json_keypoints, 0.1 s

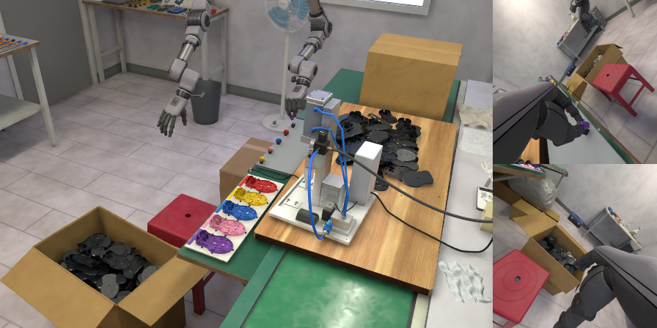R 641 -76 51, -1 -11 -99, 100 -9 0, 96, tips 15 -12 123, 26 105 124, 5 106 125, -16 106 122, -40 102 103. L 299 333 64, 19 16 -97, -94 30 -13, 0, tips 13 -37 124, 21 -55 125, 5 -43 70, -11 -40 62, -27 -37 56. Base. Camera 2066 935 963, -76 -36 -53, -44 90 2
{"right": {"points": [641.5, -63.8, 170.2, 583.0, -71.2, 50.7, 698.5, -81.7, 51.0], "thumb": [15.0, -12.1, 123.1], "index": [25.9, 105.4, 124.4], "middle": [5.0, 106.3, 125.3], "ring": [-16.1, 106.2, 121.7], "little": [-39.7, 102.0, 103.2]}, "left": {"points": [277.2, 313.2, 180.3, 290.1, 336.0, 62.8, 308.9, 330.0, 65.3], "thumb": [13.5, -37.3, 123.8], "index": [21.1, -54.7, 125.1], "middle": [5.0, -43.5, 69.8], "ring": [-11.4, -40.2, 61.9], "little": [-27.0, -37.3, 56.0]}, "base": [0.0, 0.0, 0.000]}

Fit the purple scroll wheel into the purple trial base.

{"right": {"points": [641.7, -63.8, 170.2, 583.1, -71.3, 50.7, 698.7, -81.8, 51.1]}, "left": {"points": [308.6, 316.5, 201.3, 319.2, 340.3, 83.7, 339.1, 335.7, 86.4], "thumb": [16.5, -44.7, 121.3], "index": [20.6, -47.2, 122.4], "middle": [5.0, -43.5, 66.9], "ring": [-11.4, -40.2, 59.0], "little": [-27.0, -37.3, 54.8]}, "base": [0.2, 0.0, 0.000]}
